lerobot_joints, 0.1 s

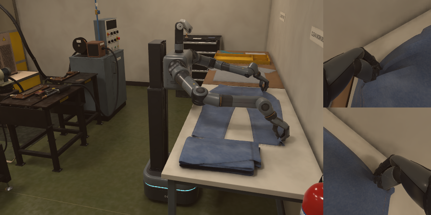R joints 43 58 -36 66 63 -51 11, 713 -457 838, 1 1 -100, 100 -1 1, 0, tips 17 45 121, 24 58 124, 6 57 123, -13 54 121. L joints 41 61 -45 84 42 -59 54, 695 392 838, 1 0 -100, -95 -32 -1, 0, tips 16 -50 119, 24 -56 124, 6 -57 123, -13 -55 121. Torso joints 592. Base. Camera 424 -1953 1590, -24 90 -37, 97 25 -2
{"right_j1.pos": 42.6, "right_j2.pos": 57.8, "right_j3.pos": -36.3, "right_j4.pos": 65.9, "right_j5.pos": 62.5, "right_j6.pos": -51.4, "right_j7.pos": 11.3, "right_grip.pos": 0, "right_thumb_x.pos": 17.2, "right_thumb_y.pos": 45.4, "right_thumb_z.pos": 120.6, "right_index_x.pos": 24.5, "right_index_y.pos": 58.0, "right_index_z.pos": 124.1, "right_middle_x.pos": 5.6, "right_middle_y.pos": 57.2, "right_middle_z.pos": 123.5, "right_ring_x.pos": -13.2, "right_ring_y.pos": 54.3, "right_ring_z.pos": 121.3, "left_j1.pos": 40.5, "left_j2.pos": 60.8, "left_j3.pos": -45.0, "left_j4.pos": 83.6, "left_j5.pos": 42.1, "left_j6.pos": -58.7, "left_j7.pos": 53.8, "left_grip.pos": 0, "left_thumb_x.pos": 15.9, "left_thumb_y.pos": -49.5, "left_thumb_z.pos": 118.6, "left_index_x.pos": 24.3, "left_index_y.pos": -55.8, "left_index_z.pos": 123.7, "left_middle_x.pos": 5.6, "left_middle_y.pos": -57.0, "left_middle_z.pos": 123.2, "left_ring_x.pos": -13.3, "left_ring_y.pos": -54.8, "left_ring_z.pos": 121.4, "t1.pos": 592.3, "forward.pos": 0.0, "left.pos": 0.0, "turn_left.pos": 0.0}

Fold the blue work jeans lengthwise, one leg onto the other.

{"right_j1.pos": 42.8, "right_j2.pos": 57.6, "right_j3.pos": -36.4, "right_j4.pos": 65.5, "right_j5.pos": 62.5, "right_j6.pos": -51.4, "right_j7.pos": 11.1, "right_grip.pos": 0, "right_thumb_x.pos": 21.2, "right_thumb_y.pos": 69.9, "right_thumb_z.pos": 107.6, "right_index_x.pos": 22.5, "right_index_y.pos": 39.2, "right_index_z.pos": 116.1, "right_middle_x.pos": 5.6, "right_middle_y.pos": 49.6, "right_middle_z.pos": 120.4, "right_ring_x.pos": -13.4, "right_ring_y.pos": 53.9, "right_ring_z.pos": 121.3, "left_j1.pos": 40.6, "left_j2.pos": 60.5, "left_j3.pos": -45.2, "left_j4.pos": 83.2, "left_j5.pos": 42.1, "left_j6.pos": -58.7, "left_j7.pos": 53.7, "left_grip.pos": 0, "left_thumb_x.pos": 20.8, "left_thumb_y.pos": -69.8, "left_thumb_z.pos": 108.1, "left_index_x.pos": 23.3, "left_index_y.pos": -37.5, "left_index_z.pos": 116.0, "left_middle_x.pos": 5.6, "left_middle_y.pos": -47.2, "left_middle_z.pos": 119.6, "left_ring_x.pos": -13.1, "left_ring_y.pos": -51.0, "left_ring_z.pos": 120.6, "t1.pos": 592.0, "forward.pos": 0.0, "left.pos": 0.0, "turn_left.pos": 0.0}
